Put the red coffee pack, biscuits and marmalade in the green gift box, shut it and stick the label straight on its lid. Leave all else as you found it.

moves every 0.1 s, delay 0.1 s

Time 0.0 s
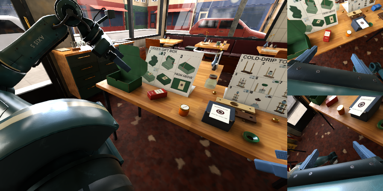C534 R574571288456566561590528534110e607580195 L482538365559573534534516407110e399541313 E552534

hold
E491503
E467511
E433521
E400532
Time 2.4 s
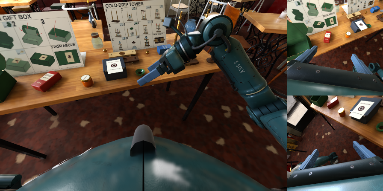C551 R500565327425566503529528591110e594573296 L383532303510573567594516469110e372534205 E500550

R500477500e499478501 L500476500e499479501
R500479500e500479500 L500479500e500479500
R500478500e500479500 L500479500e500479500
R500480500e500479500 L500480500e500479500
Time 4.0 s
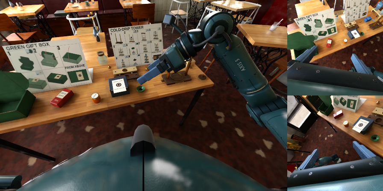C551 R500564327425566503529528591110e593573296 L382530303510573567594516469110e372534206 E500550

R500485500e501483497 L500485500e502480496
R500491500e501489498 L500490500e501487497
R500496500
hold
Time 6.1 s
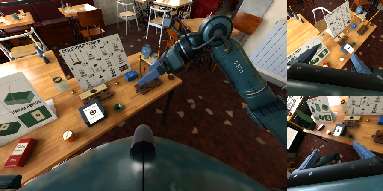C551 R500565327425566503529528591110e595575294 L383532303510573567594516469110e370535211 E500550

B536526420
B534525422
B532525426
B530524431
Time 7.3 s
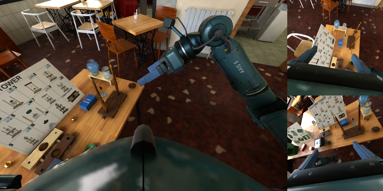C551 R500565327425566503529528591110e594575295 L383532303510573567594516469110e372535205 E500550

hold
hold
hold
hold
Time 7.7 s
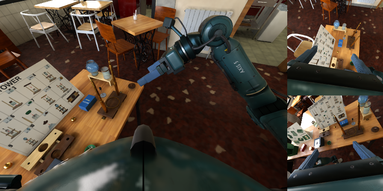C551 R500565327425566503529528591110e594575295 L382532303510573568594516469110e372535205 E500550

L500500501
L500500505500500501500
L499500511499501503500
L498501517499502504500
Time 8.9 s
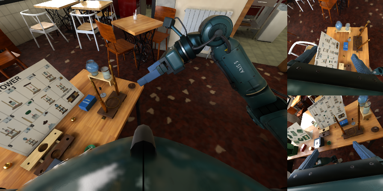C551 R500565327425566503529528591110e594575295 L385540334505577564586529458110e365535239 E500550

Re500500500 L515538549498503501500e504526548
L516546546498502500500e508534545
L518554542497501498500e512542540
L519559536497500497500e516544535
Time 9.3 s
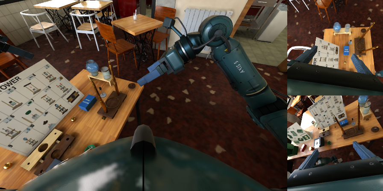C551 R500565327425566503529528591110e594575295 L392560356508579560584527453110e368549258 E500550

L519564529496499496500e520547529
L519568522495497495500e522548520
L519571515494496495500e525548514
L518571507493496495500e526547508
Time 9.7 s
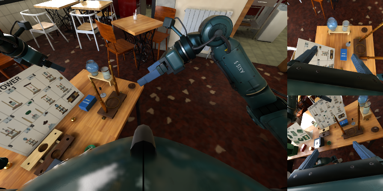C551 R500565327425566503529528591110e594575295 L399585366511582555587519454110e377570268 E500550

L517570500493496495500e527545503
L516566495493495496500e526540498
L516560491492495497500e525534496
L514553489493496497500e523529494
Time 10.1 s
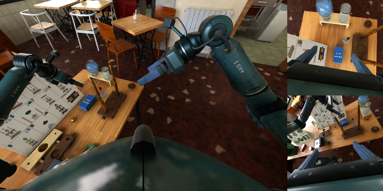C551 R500565327425566503529528591110e594575295 L406614366514587547591508459110e389587268 E500550

L512545488494497497500e519524493
L509535489495497498500e515518493
L507524491496498499500e511512495
L505514494498499499500e507507497
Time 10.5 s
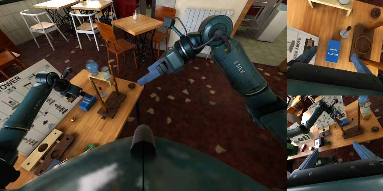C551 R500565327425566503529528591110e594575296 L411631361515590540593501463110e396595265 E500550

L502506498
L500501500
hold
hold
L498503501499499500481
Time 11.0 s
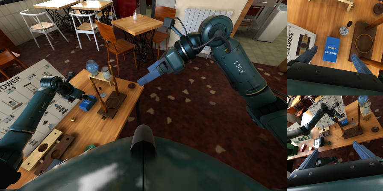C551 R500565327425566503529528591110e594575295 L412634360516591539593500463110e396596265 E500550

L496508502
L495515505
L495520507500499501500
L498522508
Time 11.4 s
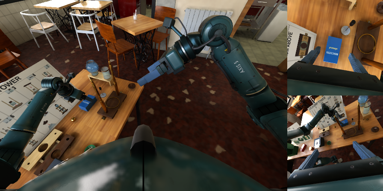C551 R500565327425566503529528591110e594575295 L410638362515591539593500464091e398596266 E500550

L502522508
L503521508
L503519508
L502514506
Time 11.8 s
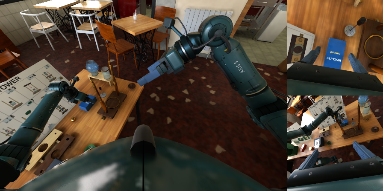C551 R500565327425566503529528591110e594575295 L410648366514591539594500465091e401597270 E500550

L501508503
L501504501
hold
hold
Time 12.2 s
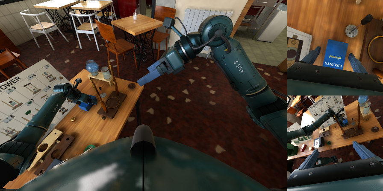C551 R500565327425566503529528591110e594575295 L411651367514591539594500465091e403598270 E500550

L500500500500500500460
L500500500500500500460
L500500500500500500460
L500500500500500500460
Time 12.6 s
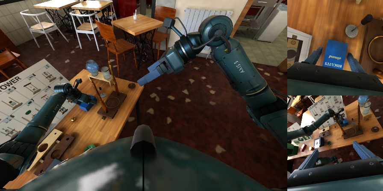C551 R500565327425566503529528591110e594575295 L411651367514591539594500465072e403598270 E500550

L500500500500500500460
L500500500500500500460
L500500500500500500460
L500500500500500500490
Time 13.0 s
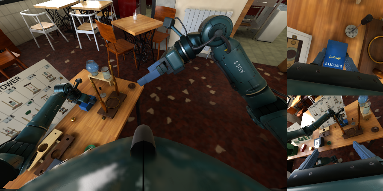C551 R500565327425566503529528591110e594575295 L411651367514591539594500465054e403598270 E500550

L500500500500500500490
L499500500500500500490
hold
hold
L500500500
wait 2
L500495500
L500488499
L500477499
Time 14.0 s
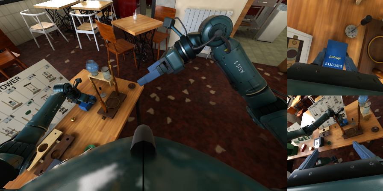C551 R500565327425566503529528591110e594575295 L411649367514591539594500465054e402597270 E500550

L500468497500501500500e493496498
L501462493500505499500
L503460487500510499500
L505460480500514500500
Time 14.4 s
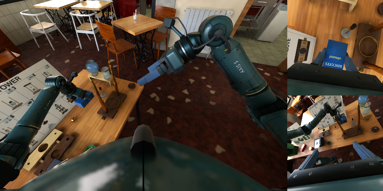C551 R500565327425566503529528591110e594575295 L411634363517591538591500458054e397595268 E500550

L508464473499517500500
L512473464499519499500e483494480
L514481458500520499500
L515487454500520499500
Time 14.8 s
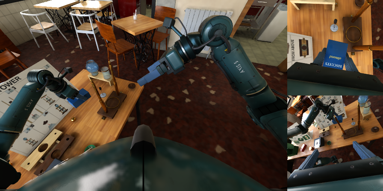C551 R500565327425566503529528591110e594575295 L416621349526591532577501436054e389591259 E500550

L516489452499520499500
L517489452499520499500e486493471
L519488455499520499500e489493475
L525485468499520499500e494494491
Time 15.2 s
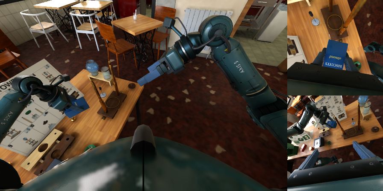C551 R500565327425566503529528591110e594575295 L423617329534591523555500417054e382588247 E500550

L531481481499519499500e498496508
L529483493500515500500e503500517
L521487499500510500500
L511493501500505499500
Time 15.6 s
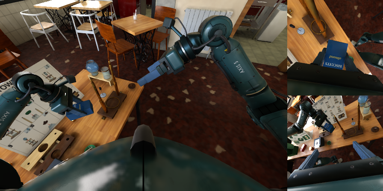C551 R500565327425566503529528591110e594575295 L434610324538591514535500406054e383587252 E500550

L504497501
hold
L500500500
hold
B496500501
B489501502
